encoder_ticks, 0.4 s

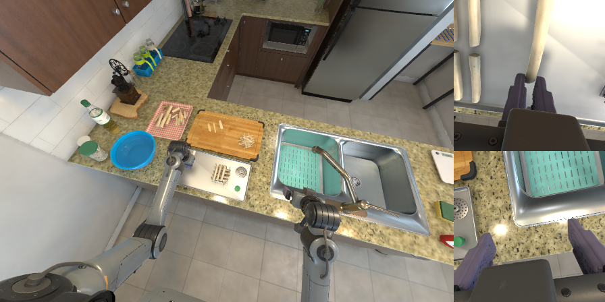R joints -14 4 -5 131 1 -87 5, 429 -231 1161, 50 0 -87, 0 -100 0, 94. L joints 10 1 8 82 2 -91 -10, 484 313 983, 0 0 -100, 0 -100 0, 13. Torso joints 781. Base. Head 15 63. Camera 221 16 1814, 44 12 -89, 26 -97 0
1893,2099,1994,3536,2063,1058,2106,94,2156,2063,2141,2977,2073,1010,1930,13,781,0,0,2048,2218,2764

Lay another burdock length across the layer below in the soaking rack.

1892,2099,1994,3536,2063,1059,2106,94,2107,2050,1973,3114,2123,922,2049,11,781,0,0,2048,2218,2764
